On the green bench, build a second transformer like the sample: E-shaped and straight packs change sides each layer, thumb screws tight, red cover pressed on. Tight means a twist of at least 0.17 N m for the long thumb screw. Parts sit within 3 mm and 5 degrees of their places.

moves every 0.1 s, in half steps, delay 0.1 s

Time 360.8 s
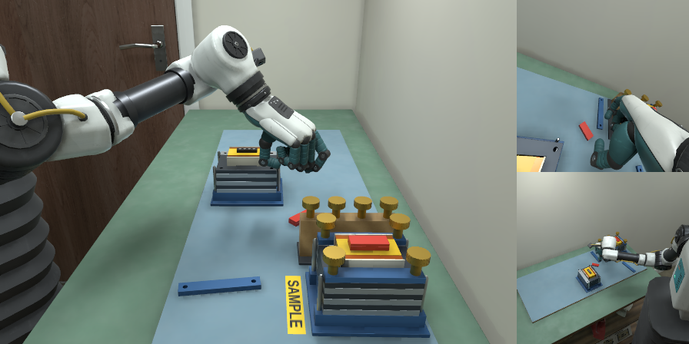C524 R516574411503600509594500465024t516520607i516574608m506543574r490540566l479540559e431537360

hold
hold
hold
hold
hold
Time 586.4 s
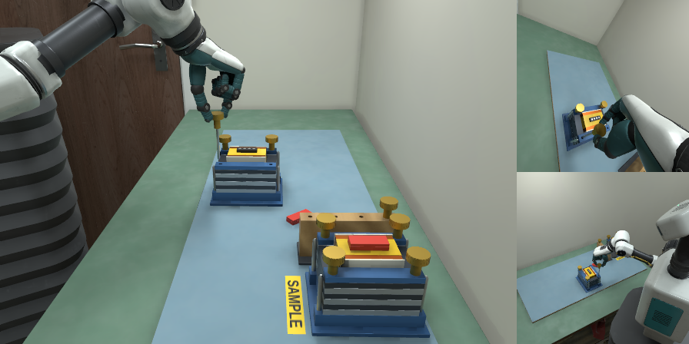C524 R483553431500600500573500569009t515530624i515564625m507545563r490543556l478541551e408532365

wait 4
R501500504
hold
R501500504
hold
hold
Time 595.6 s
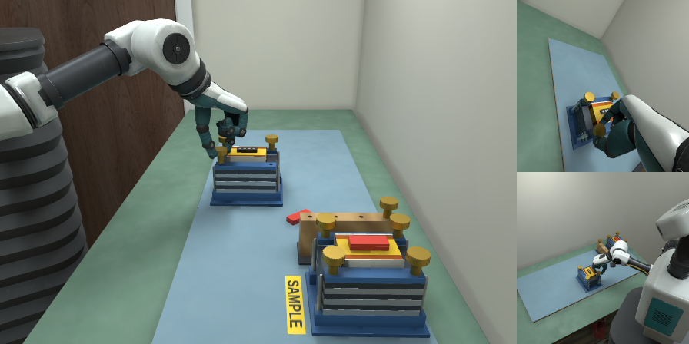C524 R484570430500600500573499569009t515529624i515563625m507545570r490542562l479540556e400538373

Rt502496499i500505500
Rt500497499i501504499
Rt493499500i507502500
Rt486503500i512498500
Rt484507500i514494500
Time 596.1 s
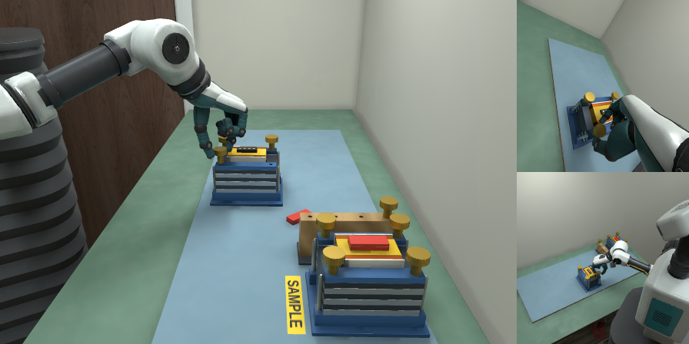C524 R483570430500600500573499569016t513525624i519568625m507545570r490542562l479540556e400538373

Rt489508500i509492500
Rt499510500i501490499
Rt508514499i494486497
Rt512515498i492485495
Rt513509499i494489496
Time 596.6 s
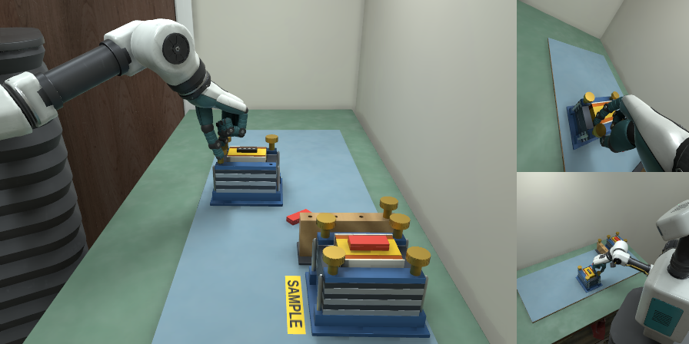C524 R483570430500600500573499569001t502536624i528558625m507545570r490542562l479540556e400538373

Rt513509498
Rt514510497i495489495
Rt513511496i494489494
Rt513512495i493488494
Rt513513495
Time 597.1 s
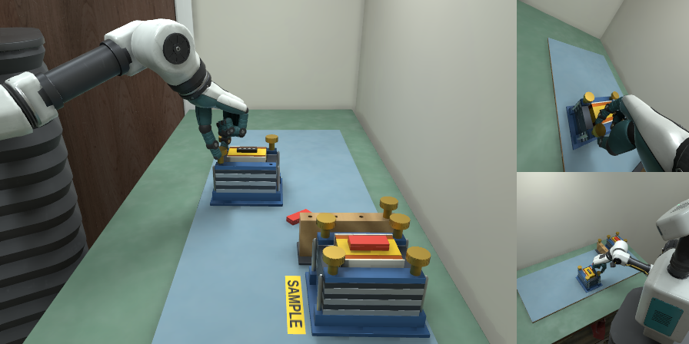C524 R484570430500600500573499569006t507532624i524561625m507545570r490542562l479540556e400538373

Ri495486495
Rt510516495
hold
Rt503499499i498502500
Rt502496499i499505500
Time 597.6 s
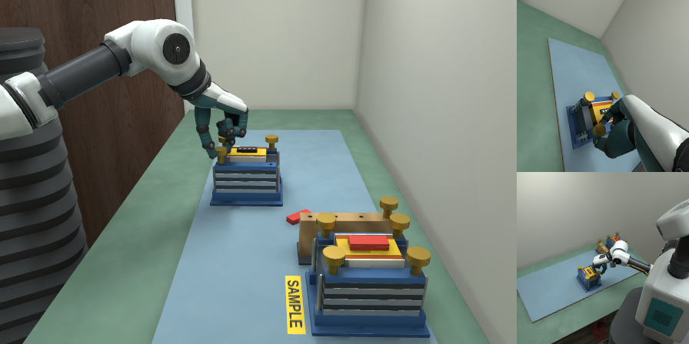C524 R484570430500600500573499569009t515529624i515563625m507545570r490542562l479540556e400538373

hold
Rt496498500i504503500
Rt488501500i510499500
Rt484505500i514495500
Rt486507500i513493500
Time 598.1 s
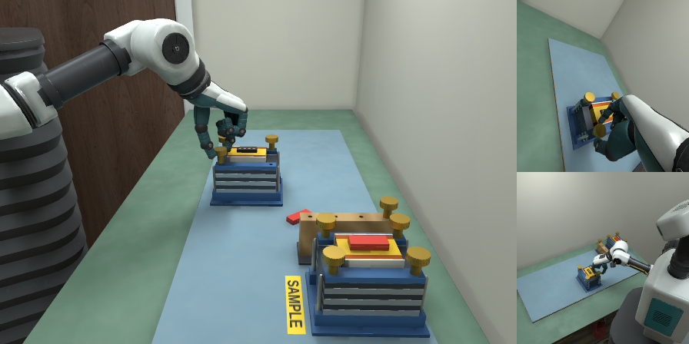C524 R483570431500600500573499569014t509526624i522567625m507545570r490542562l479540556e400538373

Rt495509500i505491499
Rt505513499i497488497
Rt511515498i492485495
Rt513510499i493489496
Rt513509499
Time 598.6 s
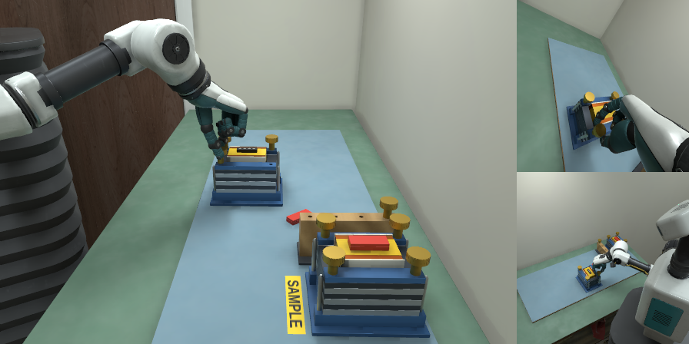C524 R483570430500600500573499569000t502536624i528558624m507545570r490542562l479540556e400538373

Rt513509498i494490496
Rt513510497
Rt513512496i494489495
Rt513513495i494488494
Rt512514495i494487495
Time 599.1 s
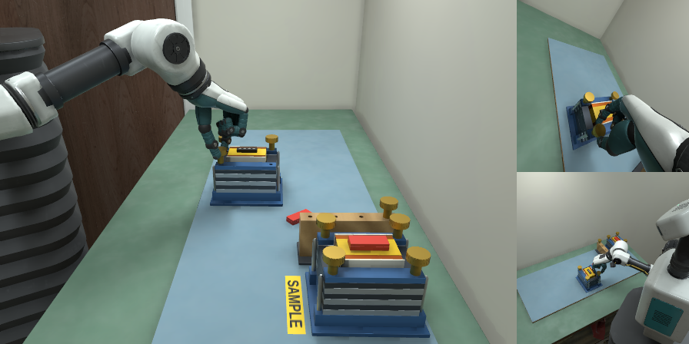C524 R484570430500600500573499569007t509531624i522562625m507545570r490542562l479540556e400538373

Rt511516495i496486495
R499498503t509517494
Rt504500499i498501500
Rt503497499i499503500
Rt502496500i499505500
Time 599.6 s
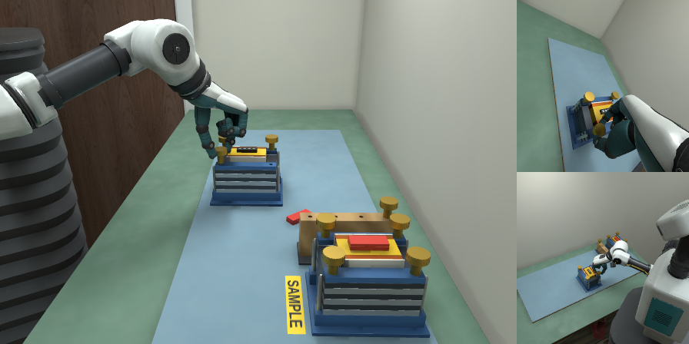C524 R484570430500600500573499569011t515528624i516564625m507545570r490542562l479540556e400538373

Rt498497500i501504500
Rt491499500i507501500
Rt485504500i513496500
Rt485507500i514493500
Rt492509500i509492499
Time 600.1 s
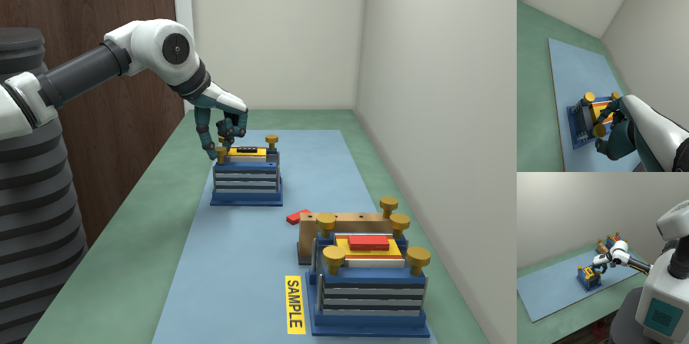C524 R483570430500600500573499569013t505527624i525566625m507545570r490542562l479540556e400538373

Rt502511499i500490498
Rt510514498i494486496
Rt511514497i492486495
Rt513509499i494489497
Ri494490496
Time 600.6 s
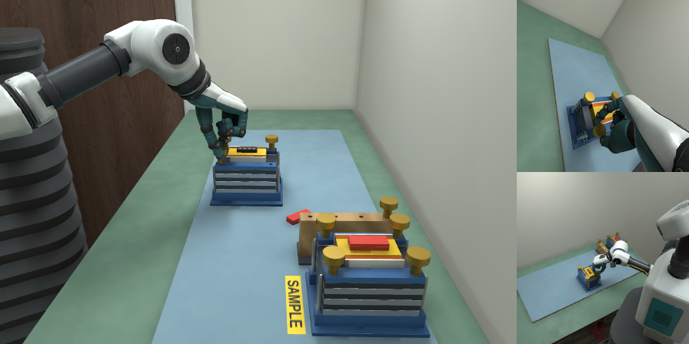C524 R483570430500600500573499569001t503535624i528558625m507545570r490542562l479540556e400538373

Rt513509498i494490496
Rt513511496i493489494
Rt513512495i493488494
Rt513514495i494487495
Rt512515495i496486495
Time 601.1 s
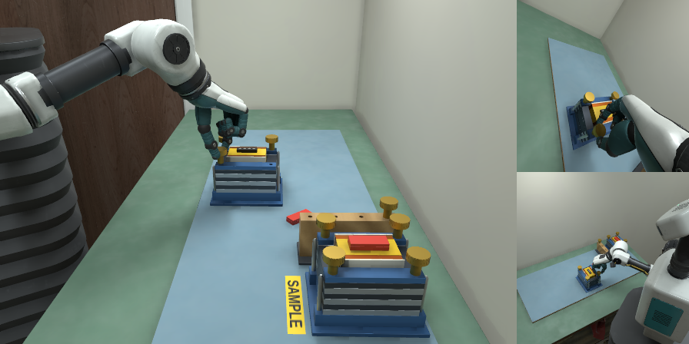C524 R484570430500600500573499569007t509530624i521562625m507545570r490542562l479540556e400538373

hold
Rt508517494i499485495
Rt503499499i498503500
Rt502496499i498505500
Rt500496500i500505500
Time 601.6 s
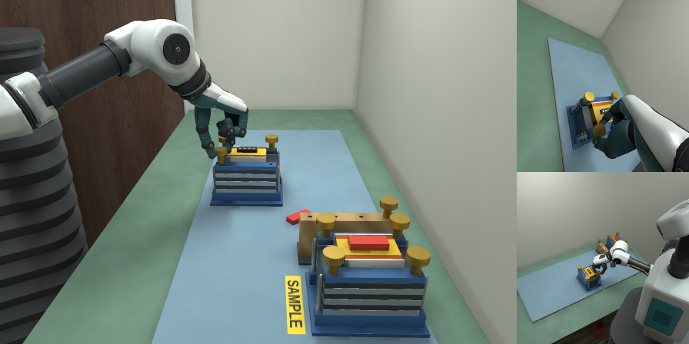C524 R484570430500600500573499569011t516528624i515564625m507545570r490542562l479540556e400538373

Rt494498500i505503500
Rt487502500i511499500
Rt484506500i514494500
Rt488508500i511492500
Rt498510500i504491499
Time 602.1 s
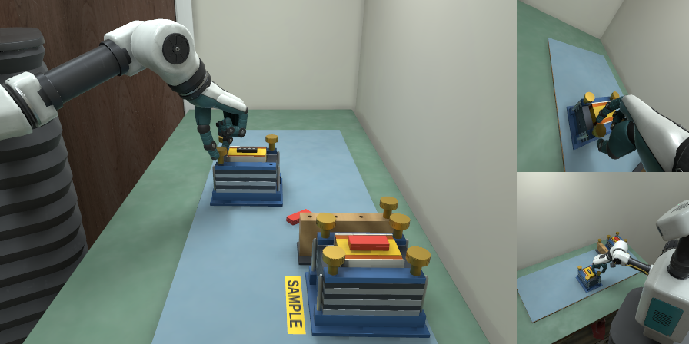C524 R483570430500600500573499569009t501530624i529563625m507545570r490542562l479540556e400538373

Rt507513499i496487497
Rt511515497i492485495
Rt513509498i494489496
Ri494490496
Rt513509498i494490496
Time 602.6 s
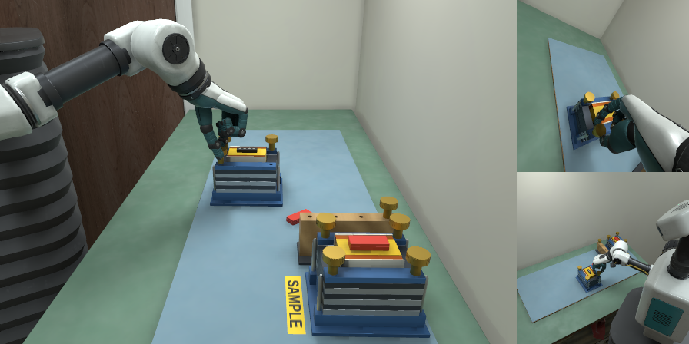C524 R483570430500600500573499569001t503535624i528558625m507545570r490542562l479540556e400538373

Rt513511497i493489495
Rt513512496
Rt513514495i494488494
Rt512515495
Rt511516495i496486495
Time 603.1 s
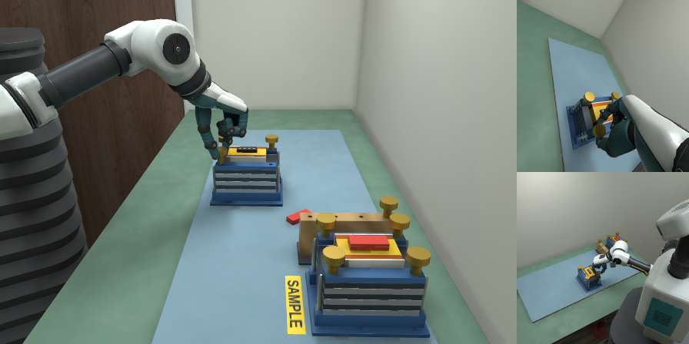C524 R484570430500600500573499569008t510530624i521562625m507545570r490542562l479540556e400538373

Rt509517494
Rt504500499i497501500
Rt503497499i499504500
Rt502496500i499505500
Rt497497500i502503500
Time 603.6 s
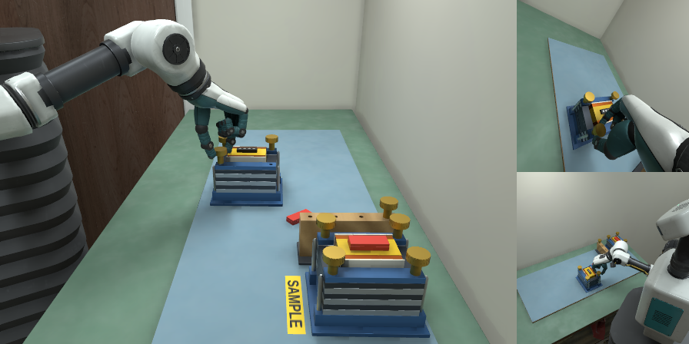C524 R483570430500600500573499569013t516527624i515566625m507545570r490542562l479540556e400538373

Rt490500500i509500500
Rt485504500i514496500
Rt485507500i513493500
Rt493509500i506492499
Rt503512499i498489498
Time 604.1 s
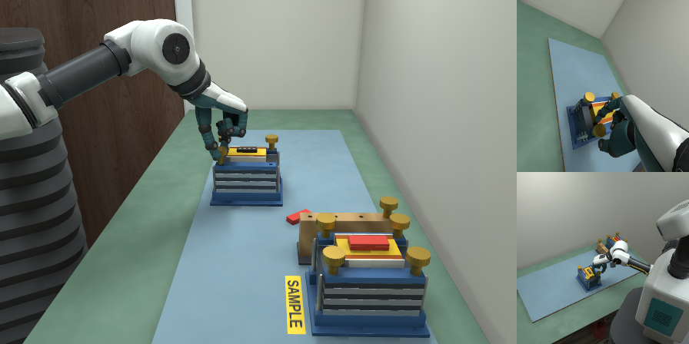C524 R483570430500600500573499569009t501530624i530563625m507545570r490542562l479540556e400538373

Rt511515498i493486496
Rt513510499
hold
Rt513509498i495489496
Rt513510497i494489495
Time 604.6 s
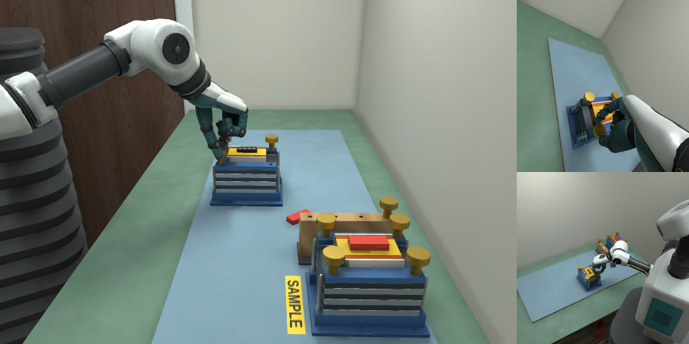C524 R484570430500600500573499569002t504534625i528559625m507545570r490542562l479540556e400538373

Rt513511496i493489495
Rt513512495i493488494
Rt513514495i494487495
Ri496486495
Rt510517495i497486495
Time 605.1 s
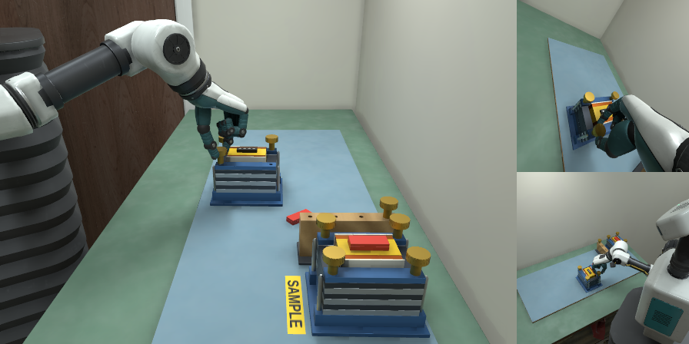C524 R484570430500600500573499569008t511530624i519562625m507545570r490542562l479540556e400538373

Rt505500500i497501500
Rt504498499i498503500
Rt502496499i499505500
Rt499497499i500504499
Rt492499500i506502500
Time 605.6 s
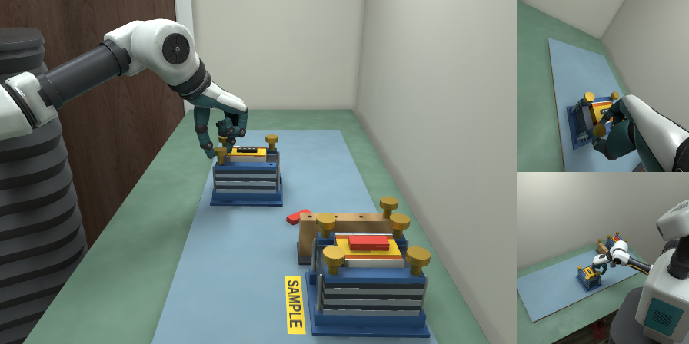C524 R483570430500600500573499569014t517526624i515566625m507545570r490542562l479540556e400538373

Rt486503500i512498500
Rt485507500i515494500
Rt490508500i510492500
Rt500510500i502490499
Rt508513499i494486497
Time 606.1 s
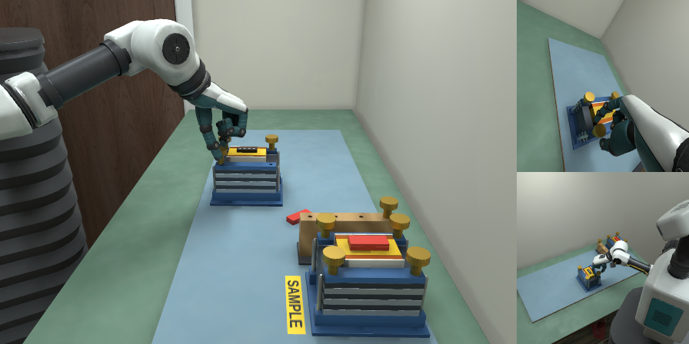C524 R483570430500600500573499569006t500532624i531562625m507545570r490542562l479540556e400538373

Rt512515498i492485495
Rt513509499i494489496
Rt513509498i494490496
Rt513510497i494490495
Rt513511497i494489495
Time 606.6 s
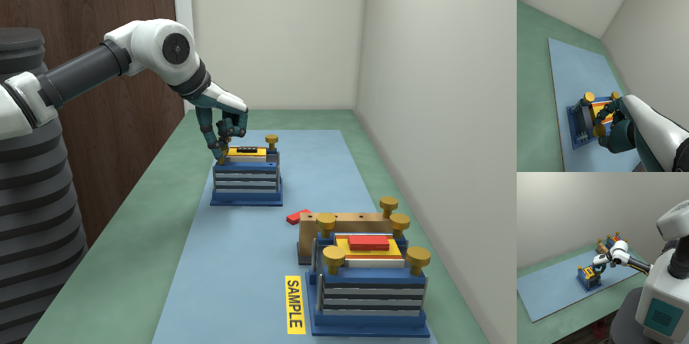C524 R484570430500600500573499569003t505533624i527559625m507545570r490542562l479540556e400538373

Rt513513495i494488494
Rt512514495i494487495
Rt512515495i495487495
Rt511516495i497486495
Rt509517494i499485495
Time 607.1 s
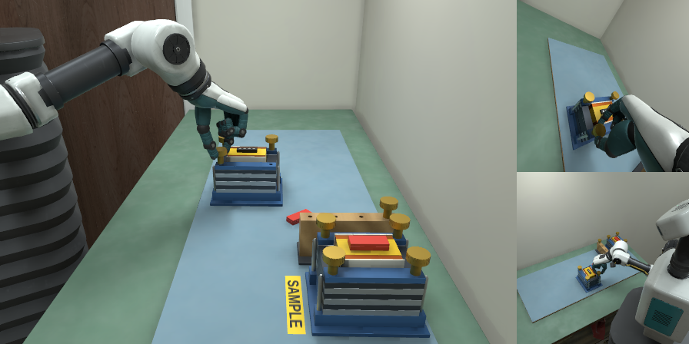C524 R484570430500600500573499569009t512530624i518563625m507545570r490542562l479540556e400538373

Rt504499499i497502500
Rt503496499i498505500
Rt501496500
R499498503t495498500i503503500
Rt488501500i510499500
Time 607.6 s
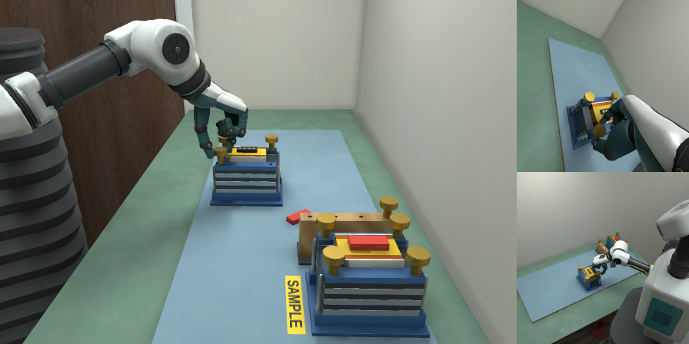C524 R483570431500600500573499569015t516525624i516567625m507545570r490542562l479540556e400538373

Rt484506500i514495500
Rt487507500i513493500
Rt495509500i505492499
Rt505512499i497488497
Rt511515497i492485495
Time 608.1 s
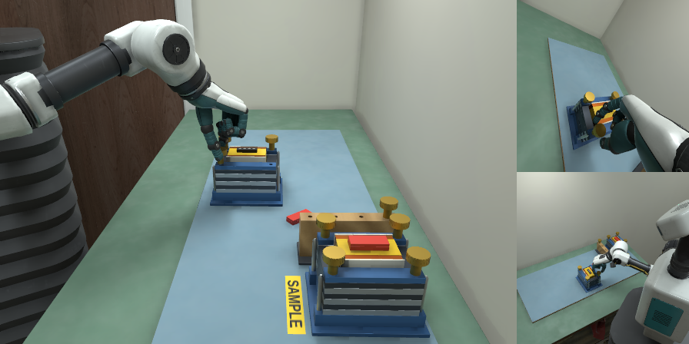C524 R483570430500600500573499569004t500533624i530560625m507545570r490542562l479540556e400538373

Rt513510498i493489496
hold
Rt513509498
Rt513511497i495489495
Rt513512496i494489495
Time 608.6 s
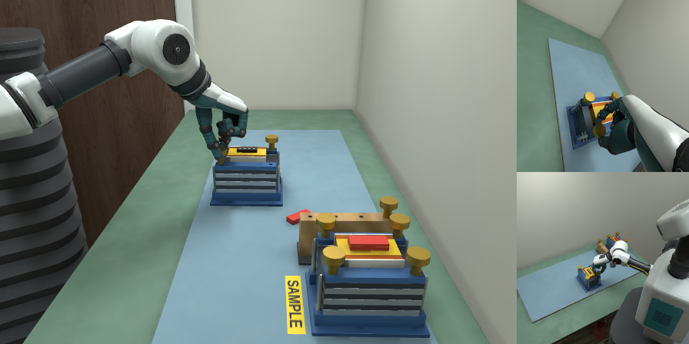C524 R484570430500600500573499569004t505533624i526559625m507545570r490542562l479540556e400538373

Rt513513496i493488495
Rt512514495i494487495
Rt511516495i495486495
hold
Rt504500499i498501500
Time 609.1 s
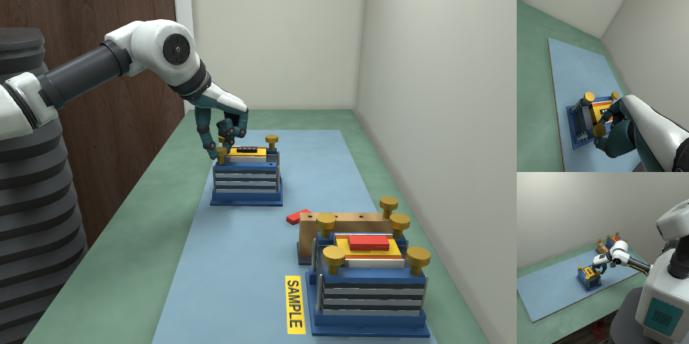C524 R484570430500600500573499569009t514529625i516563625m507545570r490542562l479540556e400538373

Rt502498499i499504500
Rt502496499i500505500
Rt499497500i502504500
Rt492499500i508501500
Rt485504500i513496500
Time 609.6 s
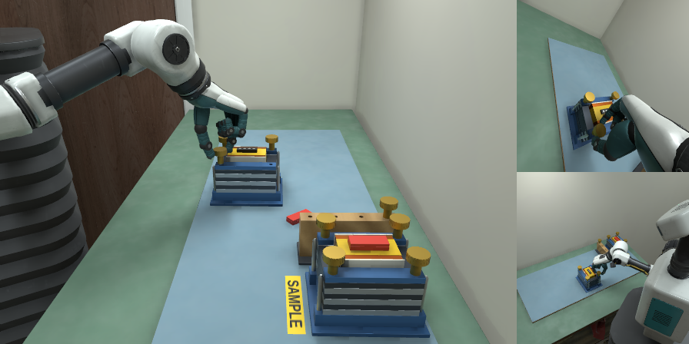C524 R483570430500600500573499569016t516525624i516568625m507545570r490542562l479540556e400538373

Rt484507500i514493500
Rt491509500i508492499
Rt501511499i499490498
Rt510514498i494486496
Rt512514497i493486495
